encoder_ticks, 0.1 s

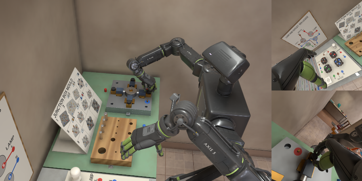R joints 94 64 -109 92 -71 107 28, 352 -394 94, 0 0 -100, -100 0 0, 20, tips 13 29 124, 23 65 125, 5 63 124, -10 43 56, -22 42 51. L joints 13 114 29 103 112 -88 24, 353 390 470, 0 0 -100, -100 0 0, 96, tips 15 12 123, 21 -106 124, 4 -106 125, -13 -107 122, -28 -104 102. Torso joints 426. Base. Camera 350 936 1173, 5 -77 -63, -100 -9 3
3113,2776,811,3098,1235,3267,2371,20,13,29,124,23,65,125,5,63,124,-10,43,56,-22,42,51,2196,3342,2384,3224,3320,1043,2320,96,15,12,123,21,-106,124,4,-106,125,-13,-107,122,-28,-104,102,426,0,0,2048

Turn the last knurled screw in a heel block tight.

3107,2826,824,3049,1346,3200,2567,4,19,53,115,22,53,121,5,55,121,-10,43,56,-22,42,51,2197,3342,2385,3223,3321,1041,2320,96,15,12,123,21,-106,124,4,-106,125,-13,-107,122,-28,-104,102,425,0,0,2048
